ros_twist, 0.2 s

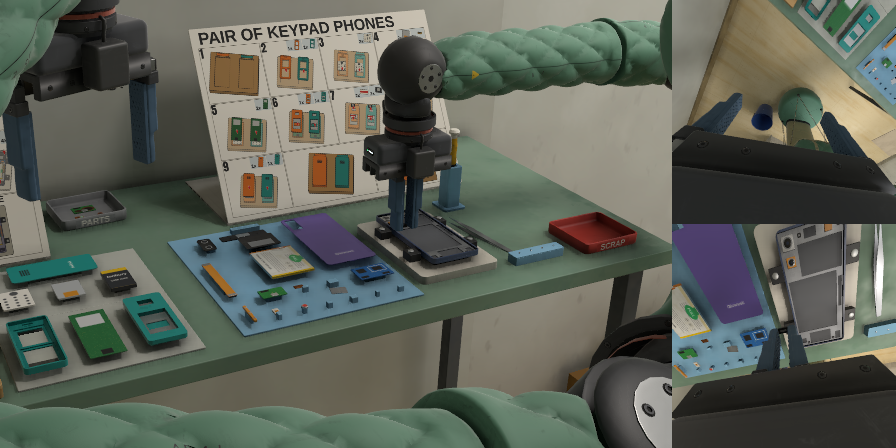R 593 -209 66, -1 0 -100, -41 -91 1, 12. L 550 328 302, 0 0 -100, 0 -100 0, 110. Camera -111 798 604, 58 -71 -41, -77 -64 3

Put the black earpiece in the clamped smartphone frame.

right_twist: {linear: {x: 0.132, y: -0.173, z: -0.005}, angular: {x: 0.00, y: 0.00, z: 0.00}}
right_gripper: {position: 0.010}
left_twist: {linear: {x: 0.002, y: -0.003, z: 0.000}, angular: {x: 0.00, y: 0.00, z: 0.00}}
left_gripper: {position: 0.110}
